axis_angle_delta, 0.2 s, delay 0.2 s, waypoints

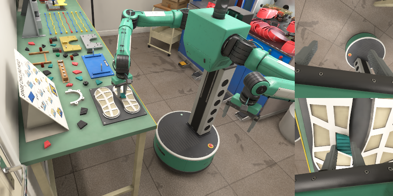R 653 -11 912, 0 0 -100, 99 13 0, 29. L 346 528 1053, 0 0 -100, 29 -96 0, 110. Base. Camera 1073 884 1700, -43 -64 -63, -87 49 9

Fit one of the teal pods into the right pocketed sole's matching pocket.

right position: -0.4 -0.3 -1.3; rotation: -0.18 -0.48 -0.86 0.8; gripper: 1.6
left position: 0.0 0.0 0.0
base: 0.0 0.0 0.0
